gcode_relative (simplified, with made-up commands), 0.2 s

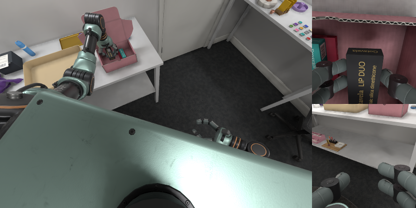R 279 -147 96, 24 91 -35, 97 -26 0, 35, tips 0 -26 146, 12 25 147, -12 25 147. L 596 488 83, 11 11 -99, -68 73 0, 36, tips 0 27 145, 12 -27 146, -12 -26 147. Base. Head 17 68. Camera 108 17 680, 36 11 -93, 29 -96 0

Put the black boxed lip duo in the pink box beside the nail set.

T2 G91 G1 X1.2 Y1.0 Z-30.5 A0.0 B0.0 C0.0 S21.2
T2 M100 (thumb) 0.0 -1.0 0.0
T2 M100 (index) 0.0 2.0 0.0
T2 M100 (middle) 0.0 2.1 -0.1
